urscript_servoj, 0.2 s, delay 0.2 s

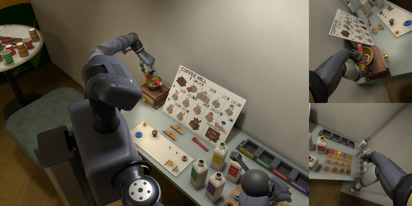R joints 91 85 -73 131 -105 78 -133, 441 -329 1139, 0 0 -100, 100 0 0, 96, tips 15 -12 123, 21 106 124, 4 106 125, -13 107 122, -28 104 102. L joints 77 77 -94 43 138 -81 -101, 438 636 966, 0 -1 -100, -53 85 0, 18, tips 16 -31 124, 24 -64 125, 6 -64 125, -10 -43 56, -22 -42 51. Torso joints 752. Base. Camera -23 -544 1939, 28 66 -70, 91 -41 -1
servoj([1.5927, 1.4829, -1.2788, 2.2840, -1.8293, 1.3580, -2.3201]) # right
rq_move(0) # right
set_thumb([0.015, -0.012, 0.123]) # right
set_index([0.021, 0.106, 0.124]) # right
set_middle([0.004, 0.106, 0.125]) # right
set_ring([-0.013, 0.107, 0.122]) # right
set_little([-0.028, 0.104, 0.102]) # right
servoj([1.3390, 1.3484, -1.6356, 0.7508, 2.4086, -1.4223, -1.7584]) # left
rq_move(207) # left
set_thumb([0.016, -0.031, 0.124]) # left
set_index([0.024, -0.064, 0.125]) # left
set_middle([0.006, -0.064, 0.125]) # left
set_ring([-0.010, -0.043, 0.056]) # left
set_little([-0.022, -0.042, 0.051]) # left
set_torso([0.752])
set_base([0.000, 0.000, 0.0000])

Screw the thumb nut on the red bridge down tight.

servoj([1.5922, 1.4819, -1.2793, 2.2811, -1.8292, 1.3574, -2.3218]) # right
servoj([1.3419, 1.3374, -1.6342, 0.7392, 2.4028, -1.4363, -1.7688]) # left
rq_move(245) # left
set_thumb([0.014, -0.041, 0.121]) # left
set_index([0.023, -0.059, 0.124]) # left
set_middle([0.006, -0.061, 0.123]) # left
set_ring([-0.011, -0.043, 0.056]) # left
set_base([0.000, 0.000, 0.0005])
